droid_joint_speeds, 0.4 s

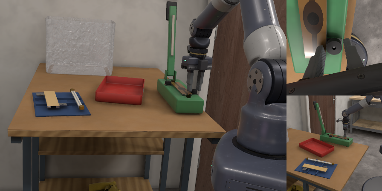R joints 56 42 81 0 57 165, 333 -403 84, 0 0 -100, -65 -76 0, 34. Torso joints 471. Base. Camera 93 932 402, 30 -92 -26, -94 -33 8

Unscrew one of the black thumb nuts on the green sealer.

[0.00, 0.00, -0.01, 0.00, 0.01, 0.07, 0.69, 0.000, 0.000, 0.000, 0.000]
